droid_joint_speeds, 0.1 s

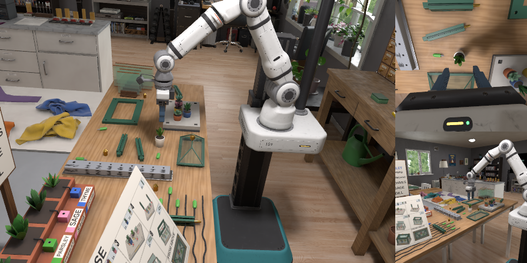R joints 78 26 106 0 47 8, 163 -500 143, 0 -1 -100, -100 -7 0, 54. Torso joints 534. Base. Camera 1294 -432 733, -86 6 -50, 3 100 8

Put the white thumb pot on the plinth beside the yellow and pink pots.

[-0.02, 0.15, 0.03, -0.02, -0.17, 0.00, 0.51, 0.000, 0.000, 0.000, 0.00]
